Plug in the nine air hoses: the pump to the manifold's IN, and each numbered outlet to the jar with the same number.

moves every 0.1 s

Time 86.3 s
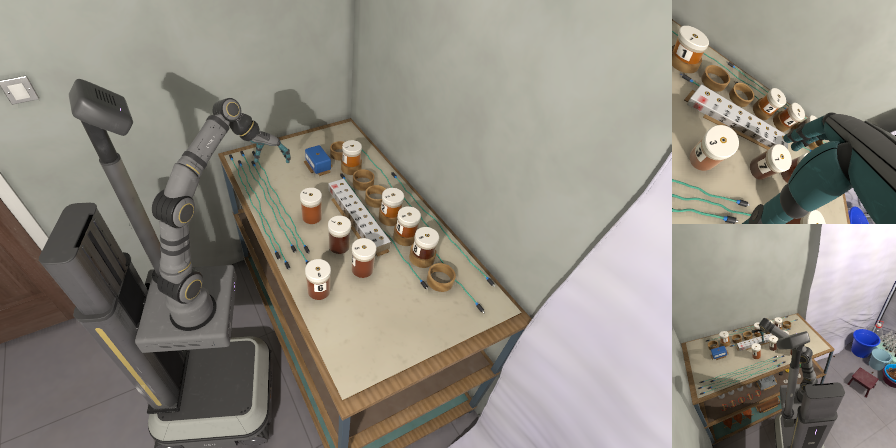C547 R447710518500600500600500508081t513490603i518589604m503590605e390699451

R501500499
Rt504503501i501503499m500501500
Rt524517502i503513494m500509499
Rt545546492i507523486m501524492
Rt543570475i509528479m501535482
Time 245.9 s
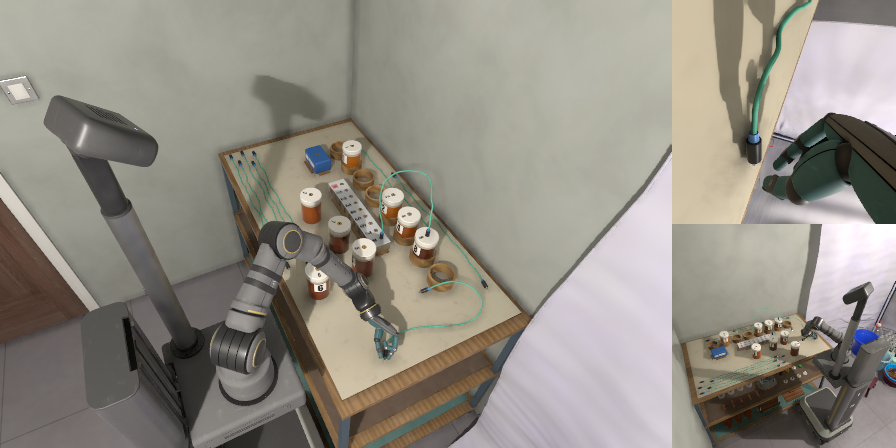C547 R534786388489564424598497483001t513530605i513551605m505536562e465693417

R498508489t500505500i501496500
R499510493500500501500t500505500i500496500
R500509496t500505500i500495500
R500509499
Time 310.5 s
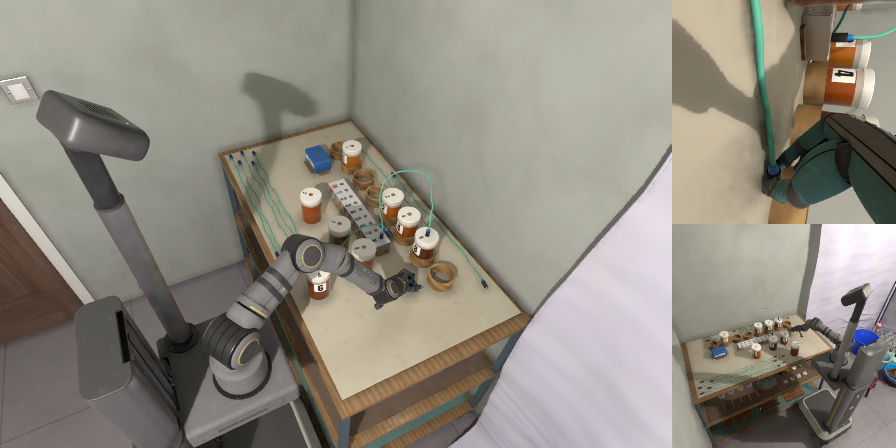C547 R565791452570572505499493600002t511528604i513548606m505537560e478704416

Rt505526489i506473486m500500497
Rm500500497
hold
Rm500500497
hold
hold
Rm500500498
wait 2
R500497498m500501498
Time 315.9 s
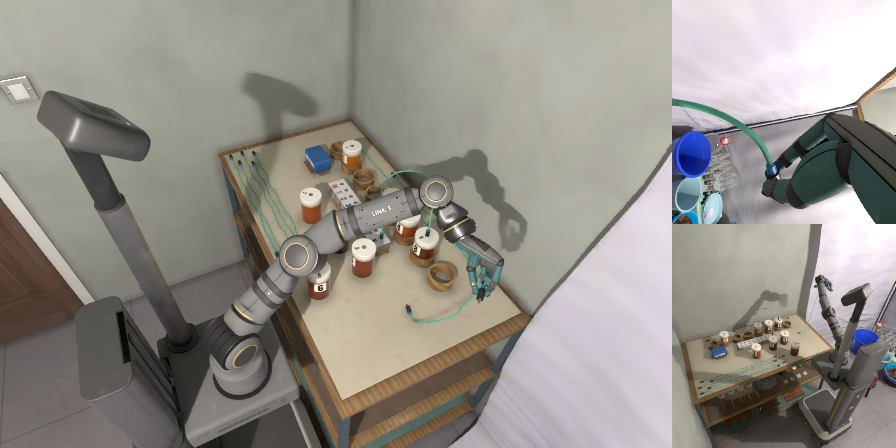C547 R572675369498583444583471453004t511526605i513547606m505538553e481680394

R501498497501502499500
hold
hold
hold
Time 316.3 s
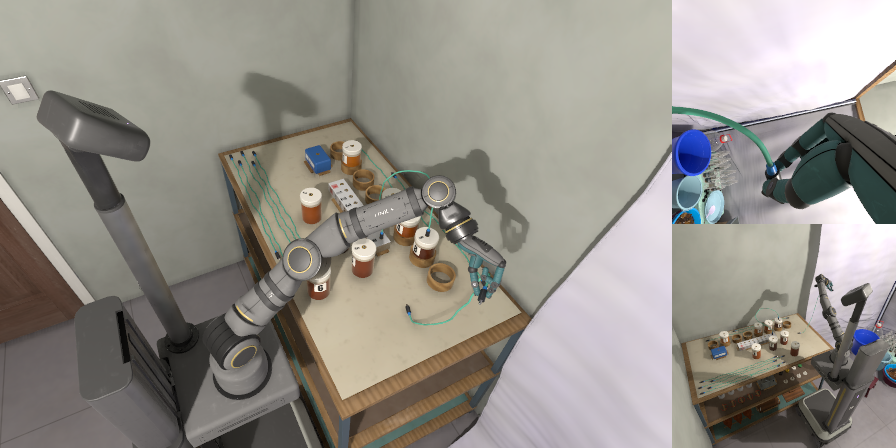C547 R572675368498584445582470451004t511526605i513547606m505538553e483681393

hold
hold
hold
hold
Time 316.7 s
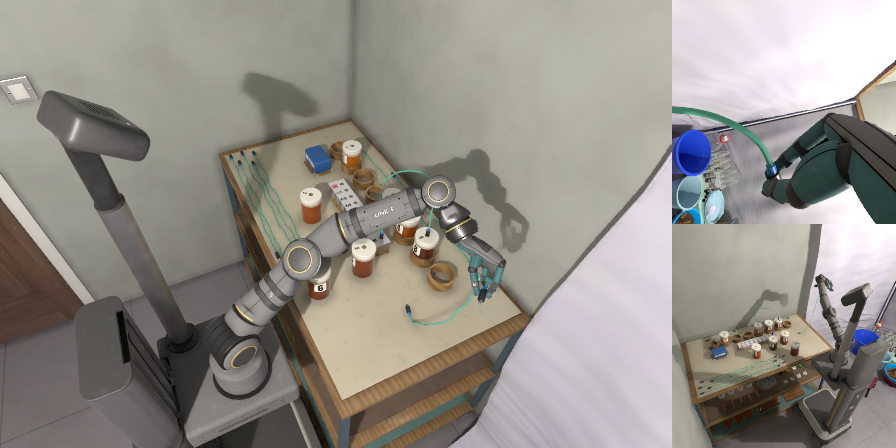C547 R572675368498584445582470451004t511526605i513547606m505538553e483681393

hold
hold
hold
hold
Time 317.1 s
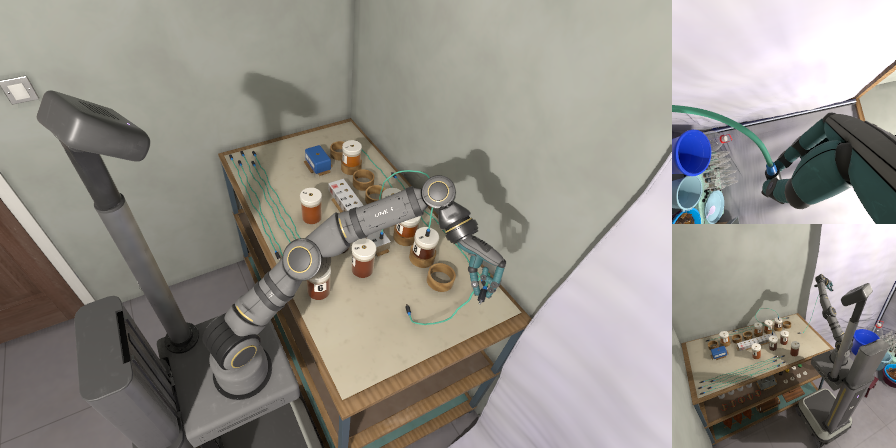C547 R572675368498584445582470451004t511526605i513547606m505538553e483681393

hold
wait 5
R493506504501502499500
R485512510504503498500
R473522518506505495500
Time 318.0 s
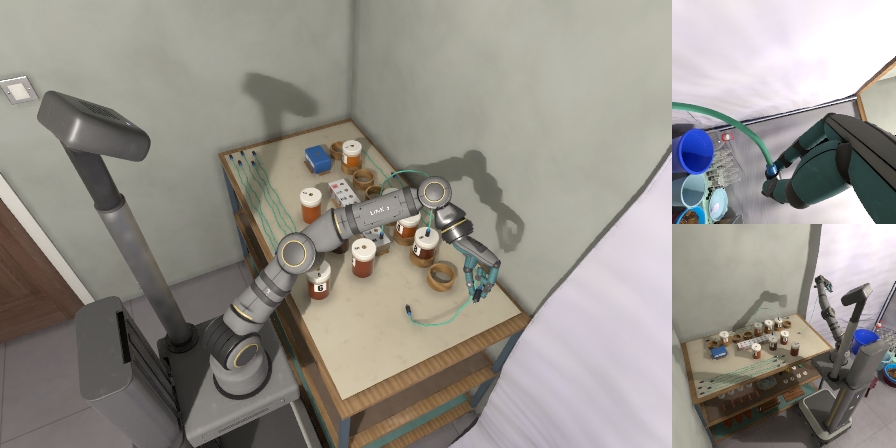C547 R569678370498585447581470449004t511526605i513547606m505538553e479679396

R465528523508506494500t502516495i502486495
R459534525509507492500t503518494i503483493e444491535
R457536526510508492500t503521493i504481492e445496530
R458538525511509491500t504523491i504478490
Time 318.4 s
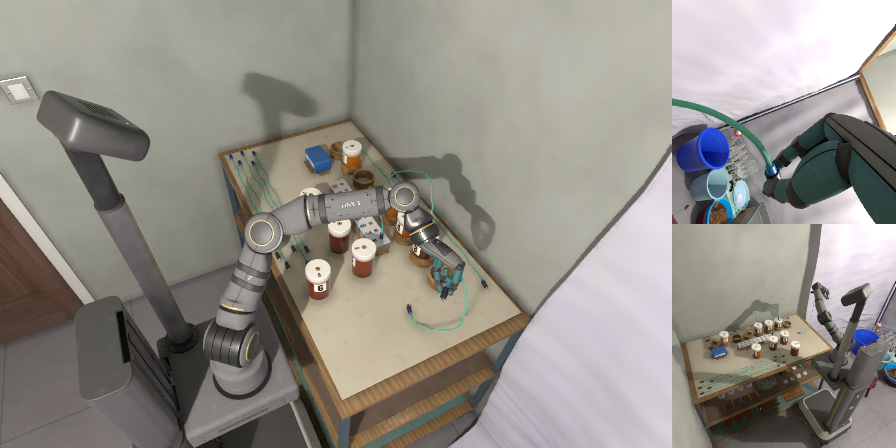C547 R555689379502590457573469439003t510527605i514547606m505538553e460676408

R459540526511509490500t504525490i503476488
R461542525511509489500t505527488i505474486
R461543525510509488500
R461544522510510488500
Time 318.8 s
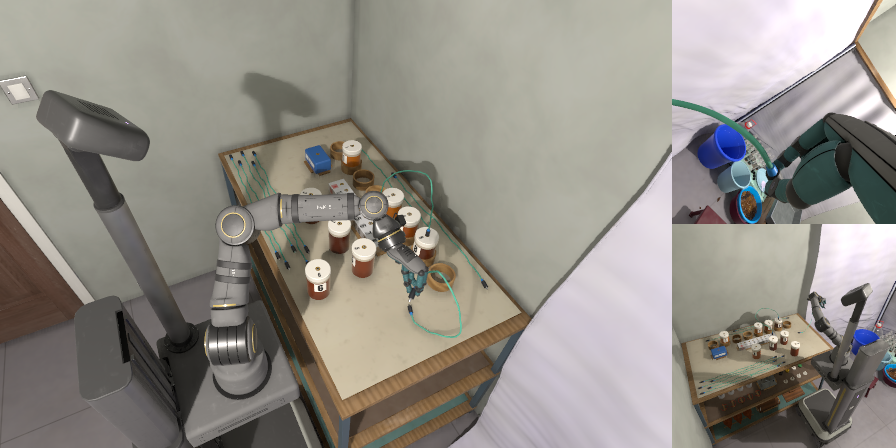C547 R542704389511594468562468428002t509528604i514547606m505538553e443678415

R461545519509510488500t507526489
R460546515509510487500
R459547511508510486500
R458548506508510486500
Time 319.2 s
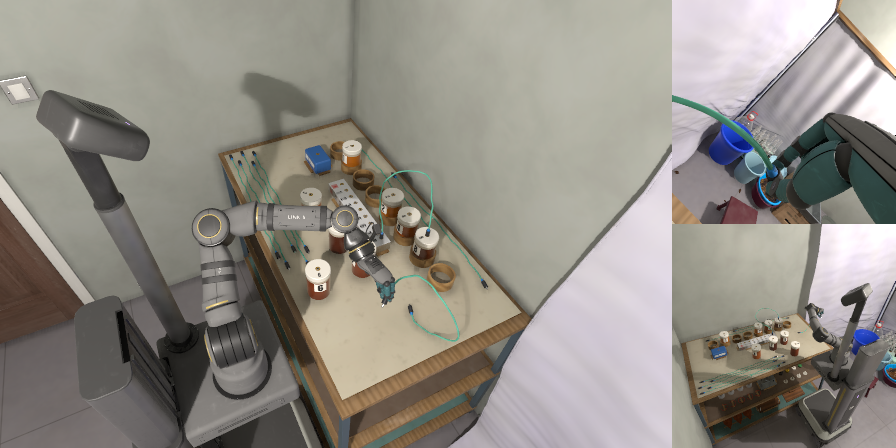C547 R528721394524594476548467418002t508528604i514546606m505538553e426686420

R458548502507510486500
R459547498507510486500
R461543496506509486500t509526489i504475487
R465536496505508488500
